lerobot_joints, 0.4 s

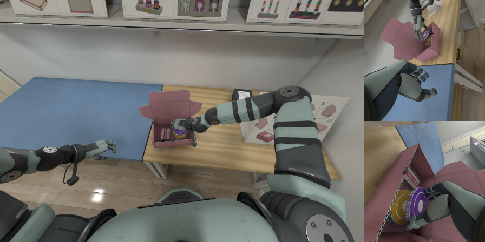R joints 101 30 54 114 19 28 -93, 483 -36 80, 33 -10 -94, 41 91 5, 76, tips 12 -6 104, 17 84 106, 4 81 106, -10 78 102. L joints 149 29 -41 135 -42 -6 -97, 346 299 142, 8 0 -100, -64 77 -5, 30, tips 13 -18 104, 18 -60 105, 4 -60 106, -11 -61 102. Torso joints 773. Base. Head -6 55. Camera 125 -6 675, 57 -6 -82, -10 -99 0
{"right_j1.pos": 101.3, "right_j2.pos": 30.0, "right_j3.pos": 53.6, "right_j4.pos": 114.5, "right_j5.pos": 19.5, "right_j6.pos": 27.8, "right_j7.pos": -92.7, "right_grip.pos": 95, "right_thumb_x.pos": 12.3, "right_thumb_y.pos": -6.2, "right_thumb_z.pos": 104.5, "right_index_x.pos": 17.1, "right_index_y.pos": 84.4, "right_index_z.pos": 105.8, "right_middle_x.pos": 3.5, "right_middle_y.pos": 80.8, "right_middle_z.pos": 105.8, "right_ring_x.pos": -10.5, "right_ring_y.pos": 77.8, "right_ring_z.pos": 102.2, "left_j1.pos": 149.4, "left_j2.pos": 28.8, "left_j3.pos": -41.5, "left_j4.pos": 135.2, "left_j5.pos": -41.7, "left_j6.pos": -5.8, "left_j7.pos": -96.6, "left_grip.pos": 37, "left_thumb_x.pos": 13.0, "left_thumb_y.pos": -17.8, "left_thumb_z.pos": 104.5, "left_index_x.pos": 17.7, "left_index_y.pos": -60.4, "left_index_z.pos": 105.5, "left_middle_x.pos": 3.9, "left_middle_y.pos": -60.4, "left_middle_z.pos": 105.5, "left_ring_x.pos": -10.7, "left_ring_y.pos": -60.9, "left_ring_z.pos": 102.2, "t1.pos": 772.6, "forward.pos": 0.0, "left.pos": 0.0, "turn_left.pos": 0.0, "pan.pos": -5.9, "tilt.pos": 55.1}

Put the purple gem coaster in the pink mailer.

{"right_j1.pos": 94.3, "right_j2.pos": 28.5, "right_j3.pos": 51.0, "right_j4.pos": 109.0, "right_j5.pos": 12.0, "right_j6.pos": 28.6, "right_j7.pos": -99.6, "right_grip.pos": 76, "right_thumb_x.pos": 14.6, "right_thumb_y.pos": 36.7, "right_thumb_z.pos": 103.4, "right_index_x.pos": 15.4, "right_index_y.pos": 56.1, "right_index_z.pos": 107.7, "right_middle_x.pos": 4.9, "right_middle_y.pos": 64.0, "right_middle_z.pos": 103.9, "right_ring_x.pos": -10.5, "right_ring_y.pos": 78.0, "right_ring_z.pos": 102.2, "left_j1.pos": 149.5, "left_j2.pos": 28.7, "left_j3.pos": -41.6, "left_j4.pos": 135.2, "left_j5.pos": -41.8, "left_j6.pos": -5.9, "left_j7.pos": -96.6, "left_grip.pos": 38, "left_thumb_x.pos": 12.9, "left_thumb_y.pos": -18.0, "left_thumb_z.pos": 104.5, "left_index_x.pos": 17.6, "left_index_y.pos": -60.0, "left_index_z.pos": 105.6, "left_middle_x.pos": 4.0, "left_middle_y.pos": -59.8, "left_middle_z.pos": 104.8, "left_ring_x.pos": -10.9, "left_ring_y.pos": -60.9, "left_ring_z.pos": 102.1, "t1.pos": 772.3, "forward.pos": 0.0, "left.pos": 0.0, "turn_left.pos": 0.0, "pan.pos": -5.9, "tilt.pos": 55.1}
